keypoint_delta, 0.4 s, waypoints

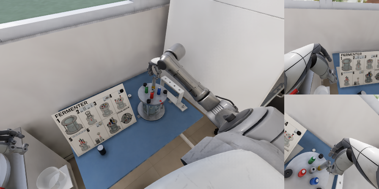R 75 550 650, -1 100 2, -62 -2 79, 31, tips 15 27 134, 25 74 135, 7 74 135, -11 44 71. L -438 496 209, 39 82 41, 72 0 -70, 18, tips 16 -27 122, 18 -75 123, 7 -47 80, -11 -43 71. Base. Head -34 48. Camera 1618, 0 75 67, 100 0 0

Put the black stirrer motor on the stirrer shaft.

R458468433500505527480491529t499495500i500506500m500505500r500500500 L500500500497500503503500496t500500500i500500500m500500500r500499500 B500500500 E500500
